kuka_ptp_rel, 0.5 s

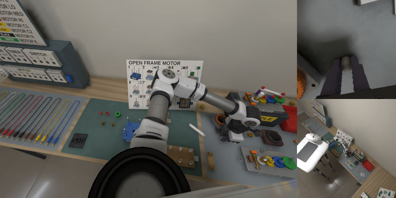R joints 15 86 105 104 98 77 -13, 429 -444 18, 0 0 -100, -95 30 0, 17. Torso joints 685. Base. Head -9 52. Camera 244 -11 669, 61 -9 -79, -15 -99 0

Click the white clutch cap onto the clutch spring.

PTP_REL {A1 5.03, A2 1.54, A3 -3.07, A4 -1.33, A5 -2.60, A6 2.41, A7 -3.00}
GRIP(0.2)
